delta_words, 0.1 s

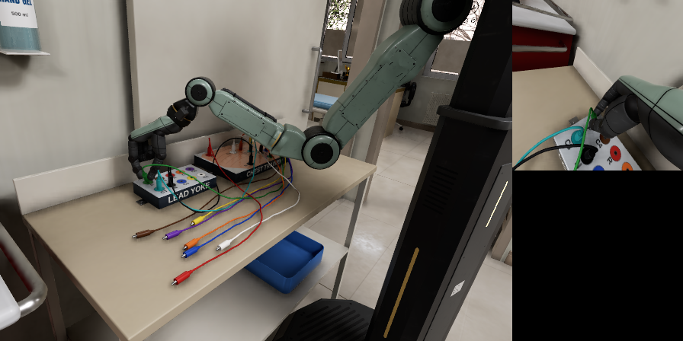R -260 357 744, -4 98 -20, -99 -1 14, 0, tips 20 43 148, 22 69 150, 8 54 76, -13 51 67. Base. Camera 424, 4 40 92, 100 -9 0

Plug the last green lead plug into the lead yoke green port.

R up 1 away 5 tipnear 8 cw 4 tipleft 1 open 1t501512497i502488496m500499501r500499501 B500500500
